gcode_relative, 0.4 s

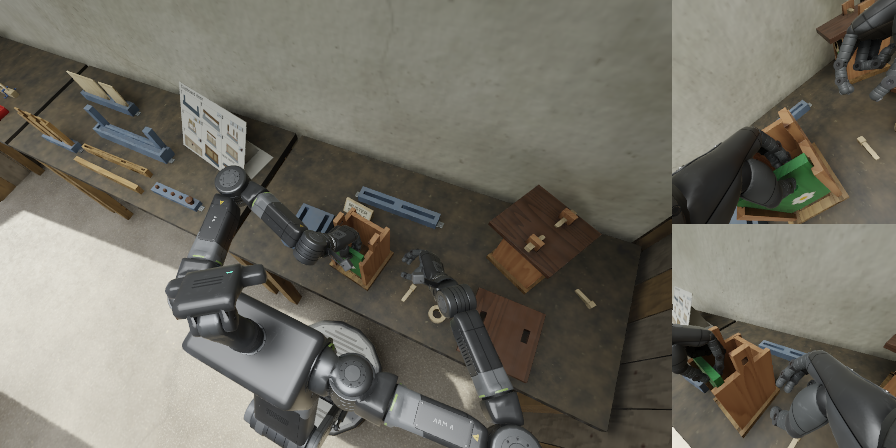R 356 -220 251, -10 61 -79, 99 17 0, 26, tips 15 26 124, 23 67 125, 6 67 125, -10 40 66, -21 39 60. L 346 -51 225, -2 -12 -99, -98 17 -1, 8, tips 15 -33 124, 24 -56 126, 6 -56 125, -10 -43 56, -22 -42 51. Base. Camera 5 -315 1251, 35 31 -89, 45 -89 -13

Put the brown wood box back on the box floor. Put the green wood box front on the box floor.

T1 G91 G1 X0.0 Y0.0 Z0.0 A0.0 B0.0 C0.0 S26.7
T2 G91 G1 X-0.5 Y-0.9 Z-18.0 A0.0 B0.0 C0.0 S0.0
